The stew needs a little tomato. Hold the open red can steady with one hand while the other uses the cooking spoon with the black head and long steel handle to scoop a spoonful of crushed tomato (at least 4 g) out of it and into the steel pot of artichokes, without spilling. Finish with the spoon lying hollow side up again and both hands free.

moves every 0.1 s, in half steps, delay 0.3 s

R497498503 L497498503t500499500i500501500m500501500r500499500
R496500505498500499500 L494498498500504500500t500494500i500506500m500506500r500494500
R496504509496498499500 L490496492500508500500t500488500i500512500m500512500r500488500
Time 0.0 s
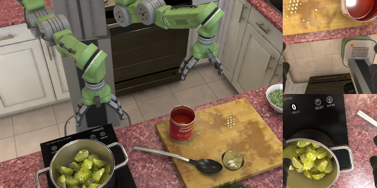C547 R462721432500600500598500519126t518426647i518574647m482574647r482426647e421677496 L555721487500600500402500481126t518574647i518426647m482426647r482574647e508686542

R496510516493496497500 L482494480501516498500t500489500i500512500m500512500r500488500
R495514524488494493500 L471496469503526499500t500491500i500511500m500511500r500489500
R492520531484492491500 L465498462503532499500t500494500i500511500m500511500r500489500
R492526536480490492500 L462500459503534499500t500495500i500511500m500511500r500489500
R492530542474488490500 L461502458501536498500t500495500i500511500m500511500r500489500
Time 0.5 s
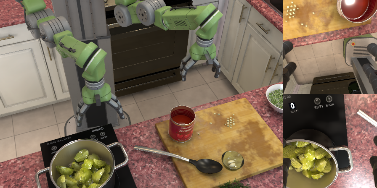C547 R462723434502600496598499521126t518426647i518574647m482574647r482426647e420681498 L553721483500600501400500490108t518562647i518438647m482438647r482562647e508686541

R492534546473486487500 L460506460501536498500t500493500i500511500m500511500r500489500
R491538548475486488500 L457510461501536496500t500492500i500511500m500511500r500489500
R492538546475488488500 L457514463501536496500t500492500i500511500m500511500r500489500
R493538545473486487500e479546537 L458518464503536499500t500491500i500512500m500512500r500488500e484506476
R492538546470486488500e478528532 L458520466503536499500t500491500i500512500m500512500r500488500e483504478
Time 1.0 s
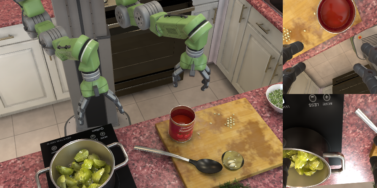C547 R461730442513596476595495531126t518426647i518574647m482574647r482426647e412702514 L544722473502600503402501520085t518554647i518452647m482452647r482547647e505686533

R491538548469486486500e475524542 L459522468501536498500t500491500i500512500m500512500r500488500e482512480
R491540550470486484500e470524544 L458524470501536498500t500490500i500505500m500505500r500495500e481516482
R490540548468486483500 L458524470501536496500t500488500i500505500m500505500r500495500
R490540548467486485500 L459526473501536496500t500492500i500501500m500501500r500499500
R491538544471488486500 L458528475501536496500t500492498i500515496m500515496r500485496
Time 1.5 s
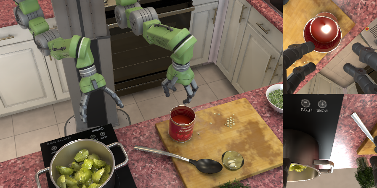C547 R460741455528584455589495546126t518426647i518574647m482574647r482426647e400720535 L532729462505600505417502555052t518539647i518471647m482471647r482529647e500689527

R493538540475488488500e467520539 L458532475501536496500t500497500i500501500m500501500r500499500e478514489
R495532535478488489500 L460536477501536496500t500493499i500508498m500508498r500492498
R494526530480490490500 L461536478501538498500t500499500i500494501m500494501r500506501
R496518522486494492500 L462536481501536498500
R499510514491496496500 L464538483501536496500
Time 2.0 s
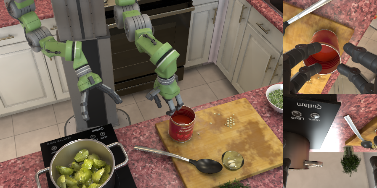C547 R459750466544566439582498557126t518426647i518574647m482574647r482426647e383732556 L521737454510599504441503580032t518527646i518479646m482479646r482521646e495694523

R499506508494498498500 L463540485501536496500t500501501
R499502504 L463540485501536496500
L464542488501536496500
L465544490500536496500
L466544493500536496500
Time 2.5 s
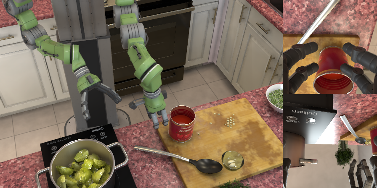C547 R459754470550557435579500561126t518426647i518574647m482574647r482426647e375735565 L512747449514599503469502595036t518526646i518474646m482474646r482525646e489703521

L468546494500536496500
L469546496500536494500
L468548498500536494500
L472546500500534496500
L476544501500534496500
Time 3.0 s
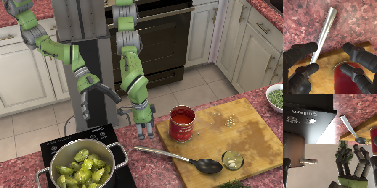C547 R459754470550557435579500561126t518426647i518574647m482574647r482426647e375735565 L502761445519598498506501600036t518526647i518474646m482474646r482526646e484712522

L482536501499526497500
L486526503499518497500
L492512503499510497500
L497502503500504500500
hold
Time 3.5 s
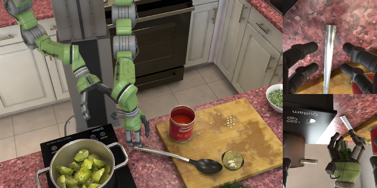C547 R458754470550557435579500561126t518426647i518574647m482574647r482426647e375735565 L496772444521597492535500594036t518526647i518474646m482474646r482526646e480720526

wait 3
L501498503
hold
L500498504
hold
L499498502
Lt500499500
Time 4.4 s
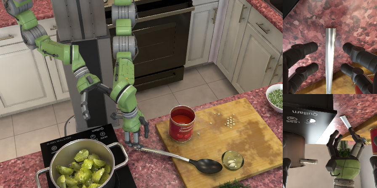C547 R459754470550557435579500561126t518426647i518574647m482574647r482426647e375735565 L495773445521597491538500593036t518526647i518474646m482474646r482526646e480722527

L504506500t500498499i500501500m500501500r500499500
L514516497t500490497i500512497m500512497r500488497
L522528494t500497500i500502501m500502501r500498501
L525538491t500494499i500508498m500508498r500492498
L522540494t500503502i500497502m500497502r500503502
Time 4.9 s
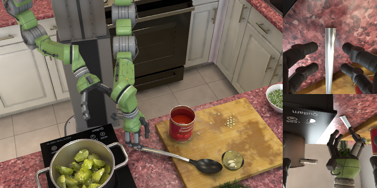C547 R458754470550557435579500561126t518426647i518574647m482574647r482426647e375735565 L496774444521597491538500593034t518525646i518475646m482475646r482525646e480722527

L514532497t500502501
L506524500
R499498504 L502514501r500502500
Lt500501500i500499500m500499500
Lr500501500
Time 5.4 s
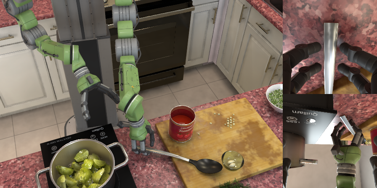C547 R459754470550557435579500561126t518426647i518574647m482574647r482426647e375735565 L501784442521597492538500593027t518522647i518479647m482479647r482521647e482723525

hold
L499500502
Lt500499500i500501500m500501500r500499500
Lt500494500i500505500m500505500r500495500
hold
Lt500494500i500505500m500505500r500495500
Lt500494500i500506500m500506500r500495500
L499500502t500497500m500506500r500495500
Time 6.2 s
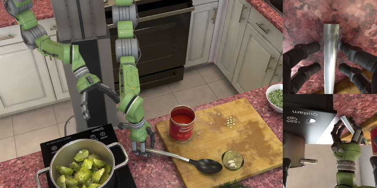C547 R458754470550557435579500561126t518426647i518574647m482574647r482426647e375735565 L502785442521597491538500593027t518521647i518478647m482478647r482522647e482724525

Lt500500499i500501500m500501500r500495500
Lt500491496i500511495m500511495r500490496
Lt500478490i500528486m500528486r500473486
Lt500469483i500542474m500542474r500460474
Lt500468482i500544472m500544471r500458472
